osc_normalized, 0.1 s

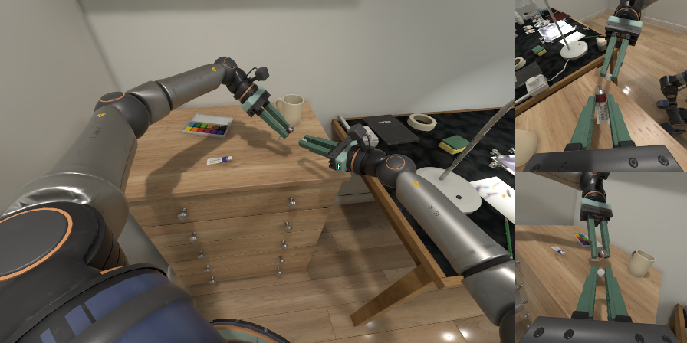R 558 234 116, 19 95 -24, 97 -15 20, 13. L 565 304 118, 22 -75 -62, -97 -21 -8, 20. Camera 104 49 480, 55 43 -71, 61 -79 0

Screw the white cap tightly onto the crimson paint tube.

[0.001, -0.001, 0.070, 0.097, -0.095, 0.043, 0.70, -0.017, -0.021, 0.025, -0.002, -0.019, 0.014, 0.51]
